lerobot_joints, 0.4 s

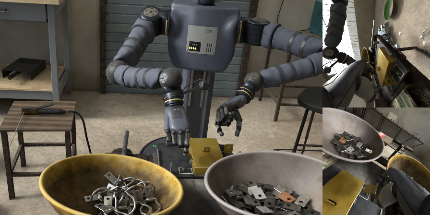R joints 62 15 -57 78 40 -70 41, 661 -7 706, -1 15 -99, 97 22 2, 13, tips 15 27 124, 16 66 125, 6 45 63, -10 43 56, -22 42 51. L joints 86 57 -112 130 8 -41 19, 510 135 704, 75 15 -64, -20 98 0, 22, tips 15 -21 124, 15 -73 126, 6 -43 75, -10 -40 66, -22 -39 60. Torso joints 465. Base. Camera 1660 26 1296, -90 -10 -42, -14 99 6
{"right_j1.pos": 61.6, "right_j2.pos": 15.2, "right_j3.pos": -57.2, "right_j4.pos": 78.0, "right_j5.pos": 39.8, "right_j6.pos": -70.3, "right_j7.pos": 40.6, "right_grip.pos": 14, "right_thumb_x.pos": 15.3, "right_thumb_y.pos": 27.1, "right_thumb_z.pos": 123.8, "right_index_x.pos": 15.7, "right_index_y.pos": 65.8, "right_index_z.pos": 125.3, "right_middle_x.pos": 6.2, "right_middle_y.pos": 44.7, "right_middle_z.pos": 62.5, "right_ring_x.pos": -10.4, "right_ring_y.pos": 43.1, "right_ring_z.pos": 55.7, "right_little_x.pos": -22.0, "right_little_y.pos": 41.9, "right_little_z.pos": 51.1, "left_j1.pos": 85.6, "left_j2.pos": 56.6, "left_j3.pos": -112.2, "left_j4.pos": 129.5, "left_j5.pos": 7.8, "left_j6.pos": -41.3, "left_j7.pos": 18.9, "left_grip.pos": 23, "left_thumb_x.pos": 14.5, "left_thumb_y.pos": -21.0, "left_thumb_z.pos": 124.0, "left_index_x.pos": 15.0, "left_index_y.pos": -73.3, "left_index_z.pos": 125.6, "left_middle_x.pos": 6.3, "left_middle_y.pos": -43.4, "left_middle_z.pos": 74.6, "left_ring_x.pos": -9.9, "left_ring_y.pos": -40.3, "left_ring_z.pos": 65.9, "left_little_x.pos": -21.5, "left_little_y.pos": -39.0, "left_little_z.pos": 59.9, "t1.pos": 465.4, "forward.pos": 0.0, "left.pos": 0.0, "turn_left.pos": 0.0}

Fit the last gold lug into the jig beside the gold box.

{"right_j1.pos": 59.1, "right_j2.pos": 15.0, "right_j3.pos": -57.4, "right_j4.pos": 75.9, "right_j5.pos": 38.6, "right_j6.pos": -67.6, "right_j7.pos": 41.1, "right_grip.pos": 0, "right_thumb_x.pos": 16.4, "right_thumb_y.pos": 40.8, "right_thumb_z.pos": 120.0, "right_index_x.pos": 17.5, "right_index_y.pos": 51.8, "right_index_z.pos": 121.3, "right_middle_x.pos": 6.2, "right_middle_y.pos": 44.8, "right_middle_z.pos": 62.4, "right_ring_x.pos": -10.2, "right_ring_y.pos": 42.5, "right_ring_z.pos": 55.9, "right_little_x.pos": -21.4, "right_little_y.pos": 41.0, "right_little_z.pos": 51.8, "left_j1.pos": 85.6, "left_j2.pos": 56.7, "left_j3.pos": -112.2, "left_j4.pos": 129.5, "left_j5.pos": 7.8, "left_j6.pos": -41.2, "left_j7.pos": 18.9, "left_grip.pos": 23, "left_thumb_x.pos": 15.0, "left_thumb_y.pos": -21.8, "left_thumb_z.pos": 124.0, "left_index_x.pos": 15.1, "left_index_y.pos": -72.8, "left_index_z.pos": 124.9, "left_middle_x.pos": 6.2, "left_middle_y.pos": -43.5, "left_middle_z.pos": 74.2, "left_ring_x.pos": -9.9, "left_ring_y.pos": -40.3, "left_ring_z.pos": 66.2, "left_little_x.pos": -21.3, "left_little_y.pos": -39.0, "left_little_z.pos": 60.0, "t1.pos": 465.4, "forward.pos": -0.1, "left.pos": 0.0, "turn_left.pos": 0.0}
